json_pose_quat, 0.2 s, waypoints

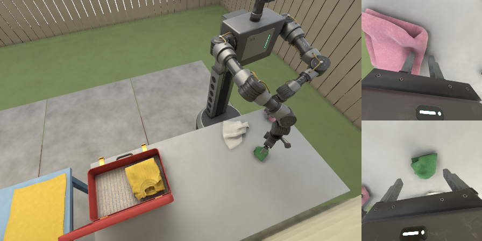R 633 -215 108, 0 0 -100, 38 -92 0, 104. L 433 33 23, 1 6 -100, -14 -99 -6, 36. Base. Camera 855 -908 1146, -52 24 -82, 46 89 -3
{"right": {"position": [0.633, -0.215, 0.108], "rotation": [0.002, 0.981, 0.195, 0.001], "gripper": 0.104}, "left": {"position": [0.433, 0.033, 0.023], "rotation": [0.028, -0.997, 0.070, -0.002], "gripper": 0.036}, "base": [0.000, 0.000, 0.000]}

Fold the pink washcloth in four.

{"left": {"position": [0.434, 0.036, 0.021], "rotation": [0.029, -0.997, 0.070, -0.002], "gripper": 0.031}, "base": [0.000, 0.000, 0.001]}
